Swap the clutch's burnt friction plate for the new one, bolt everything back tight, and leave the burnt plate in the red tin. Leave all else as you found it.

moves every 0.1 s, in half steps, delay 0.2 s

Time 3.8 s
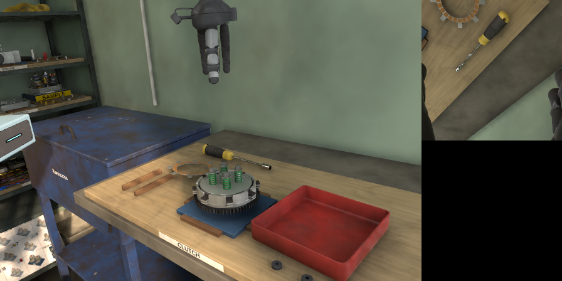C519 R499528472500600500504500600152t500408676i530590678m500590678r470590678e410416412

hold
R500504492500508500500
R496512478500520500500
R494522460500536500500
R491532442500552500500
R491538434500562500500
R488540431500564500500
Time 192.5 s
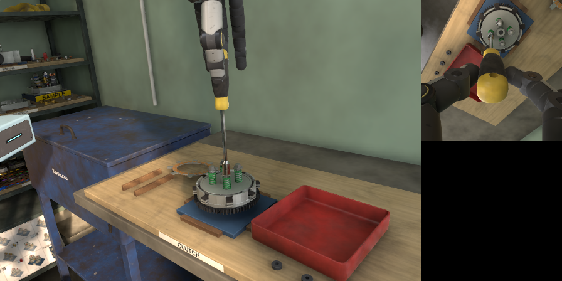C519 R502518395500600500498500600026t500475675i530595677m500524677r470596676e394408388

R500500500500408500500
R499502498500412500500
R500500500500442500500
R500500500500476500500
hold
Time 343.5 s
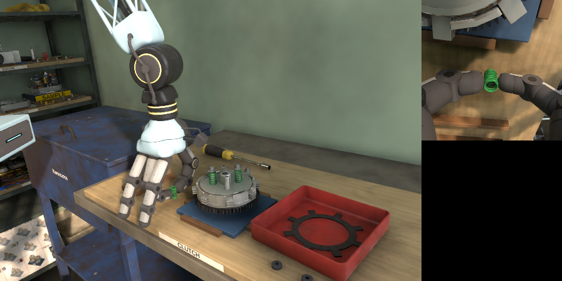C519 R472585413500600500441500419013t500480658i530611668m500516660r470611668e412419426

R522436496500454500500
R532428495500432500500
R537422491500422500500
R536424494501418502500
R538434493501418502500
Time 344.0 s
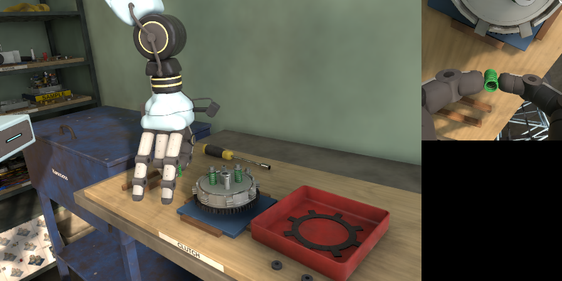C519 R478569411500600500482500402013t500480658i530610668m500516660r470611668e403412420

R538450493500418500500
R538470493500418500500
R538488493500418500500
R538502493500418500500
R538506493500418500500
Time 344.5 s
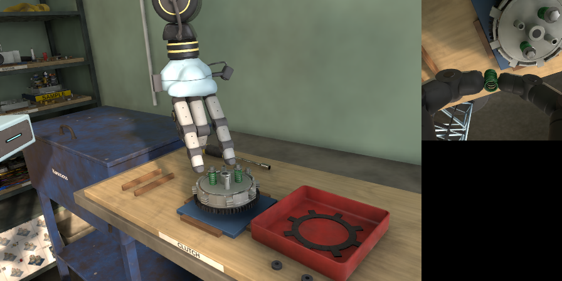C519 R488557410500600500554500416013t500480658i530610668m500516660r470611668e402411412

R536506494500418500500
R536508494500418500500
R535508492500418500500
R535510492500422500500e528520460
R527520494500440500500
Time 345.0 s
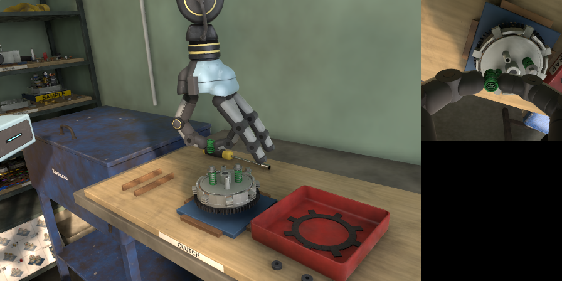C519 R497559408500600500597500475013t500480658i530610668m500516660r470611668e409415404

R519530494502460499500
R508524500502480499500
hold
hold
hold
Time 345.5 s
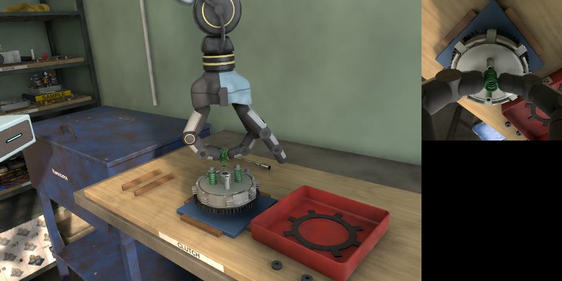C519 R502564407499600500600500508013t500480658i530610668m500516660r470611668e415419399

hold
R501506502
R501510502498500499500
R501512502m500497498
R498510501
R498508499
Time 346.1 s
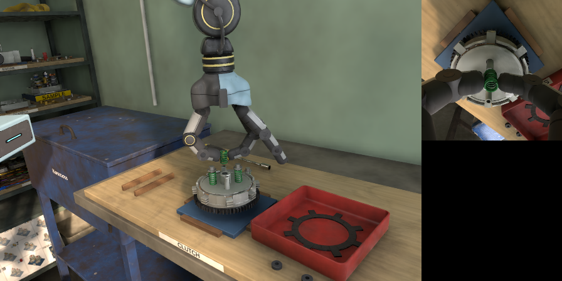C519 R502565407500600499600500507013t500480658i530610668m500516660r470611668e415420400

R500508500
R500508500
R500508500
hold
hold
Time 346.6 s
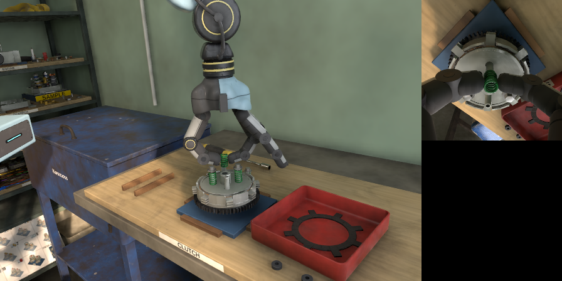C519 R502568407500600499600500507012t500480658i530610668m500516659r470611668e417421400

hold
R500500500
hold
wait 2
R500506500
R500514500
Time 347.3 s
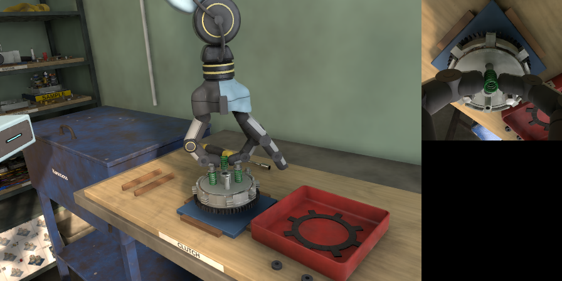C519 R502568407500600499600500507012t500480658i530610668m500516659r470611668e417421400

R498518501
R498518501
R501516502
R501512502
R500506500
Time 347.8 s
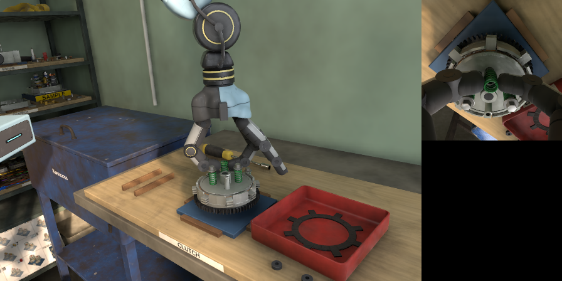C519 R502572407500600499600500507012t500480658i530610668m500516659r470611668e419422400

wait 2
Rt500501500m500499500
Rt500501500m500499500
Rt500499500m500501500
hold
Rt500498500m500502500
hold
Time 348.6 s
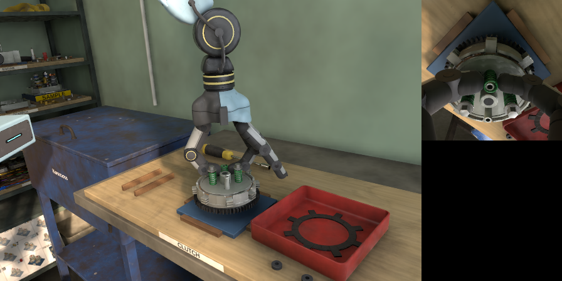C519 R502573407500600499600500507014t500479658i530610668m500516660r470611668e419423400

Rt500494500i500501499m500505500r500501499
Rt500496500i500507495m500505500r500507495
Ri500511492m500505500r500510492
Rr500510492
Ri500507494r500508494
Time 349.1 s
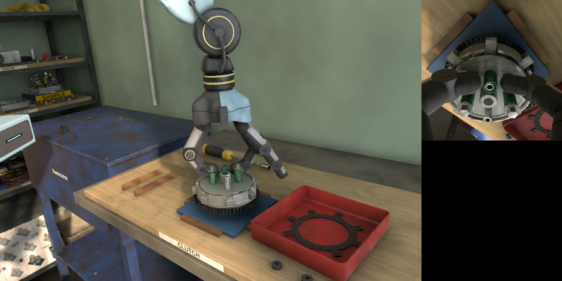C519 R502573407500600499600500507023t500474658i530614665m500521660r470614665e419423400

Ri500505496r500505496
hold
Rr500501499
hold
hold
R500492500
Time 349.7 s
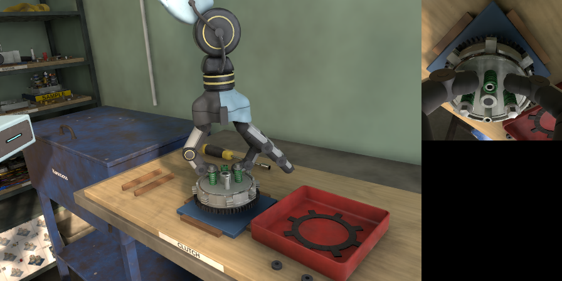C519 R502573407500600499600500507026t500474658i530625657m500523660r470624657e419423400

R500482500
R500470500
R500460500t500502500m500499500
R500448500t500505500m500496500
R501446504501498502500t500502499i500498502m500498499r500498502
R514462525501486502500t500501500i500500499m500500501r500501500
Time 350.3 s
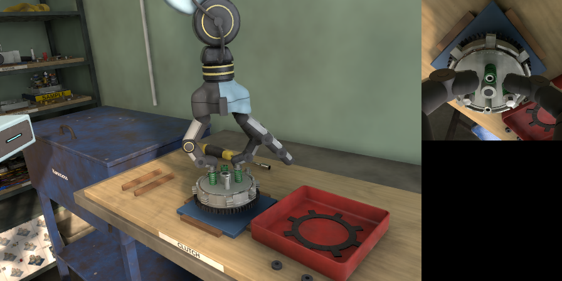C519 R502566407500600499600500507025t500475658i530625657m500523660r470625657e415419400

R529488548500472500500t500499500m500500501
R539520568500462500500t500501500i500499501m500498500r500498501
R542542573500460500500i500503497m500499500r500499500
R542556573500460500500t500501500m500499500
R539556568500462500500t500502499i500501499m500497499r500502498
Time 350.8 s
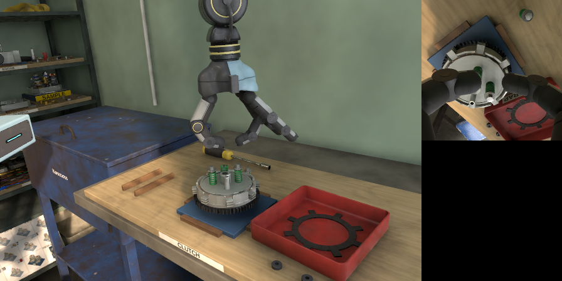C519 R508562418500600499596500528021t500477658i530621660m500521660r470622659e420423403

R528548554500470500500t500499500i500503497m500499500r500505495
R518538534501480498500t500501500i500502498m500497499r500504496
R508522514i500504496m500500501r500506495
R503506503i500504496m500499500r500505495
R500498500500500500500t500501500i500503497m500501500r500504497
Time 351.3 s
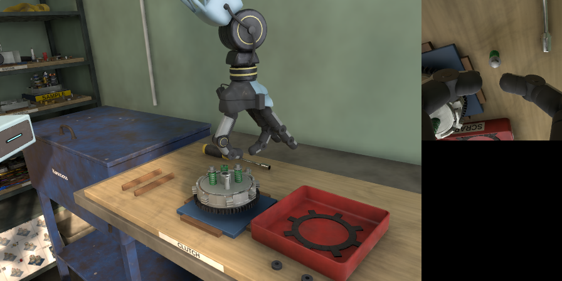C519 R515575432500600500585500552017t500477658i530620661m500518659r470619662e430432406

Rm500501500r500503497
Ri500503497
Ri500506495
hold
Ri500505496
